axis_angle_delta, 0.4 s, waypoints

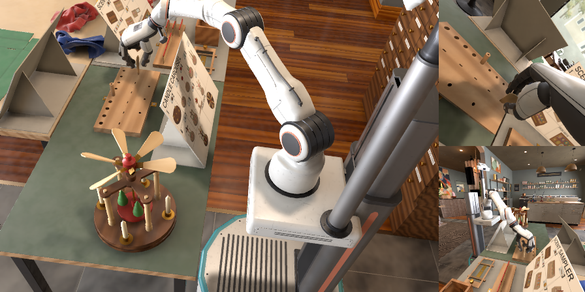R 673 -520 86, 0 -14 -99, 99 13 -2, 24, tips 21 44 177, 34 89 178, 9 90 178, -14 57 94, -30 56 85. Base. Camera 286 770 1059, 1 -68 -74, -99 -10 9

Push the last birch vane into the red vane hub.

position: 0.2 0.0 0.0; rotation: 0.27 -0.74 0.61 0.4; gripper: 2.4; thumb: 0.0 0.0 0.0; ring: 0.0 0.0 0.0; little: 0.0 0.0 -0.1
base: 0.0 0.0 0.0
